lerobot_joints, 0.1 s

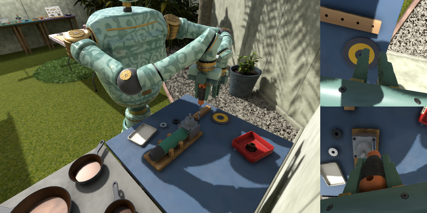R joints 79 -8 -62 74 125 -149 -157, 463 75 219, 0 -1 -100, 93 36 -1, 29. L joints 69 62 -74 122 109 -108 99, 391 274 114, 1 0 -100, -11 99 0, 16. Torso joints 347. Base. Camera 830 -385 585, -67 46 -58, 60 80 -5
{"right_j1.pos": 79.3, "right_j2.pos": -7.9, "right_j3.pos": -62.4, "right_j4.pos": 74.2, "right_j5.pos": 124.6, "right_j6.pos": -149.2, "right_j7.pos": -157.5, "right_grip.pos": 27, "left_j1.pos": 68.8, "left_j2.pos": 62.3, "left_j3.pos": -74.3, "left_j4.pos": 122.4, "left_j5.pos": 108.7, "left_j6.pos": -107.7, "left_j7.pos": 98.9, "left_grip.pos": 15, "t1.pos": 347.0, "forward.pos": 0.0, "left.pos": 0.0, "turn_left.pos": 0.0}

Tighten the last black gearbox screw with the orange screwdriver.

{"right_j1.pos": 78.1, "right_j2.pos": -7.8, "right_j3.pos": -62.0, "right_j4.pos": 74.5, "right_j5.pos": 123.3, "right_j6.pos": -148.9, "right_j7.pos": -158.2, "right_grip.pos": 0, "left_j1.pos": 68.8, "left_j2.pos": 62.4, "left_j3.pos": -74.3, "left_j4.pos": 122.4, "left_j5.pos": 108.7, "left_j6.pos": -107.7, "left_j7.pos": 98.9, "left_grip.pos": 15, "t1.pos": 347.0, "forward.pos": 0.0, "left.pos": 0.0, "turn_left.pos": 0.0}
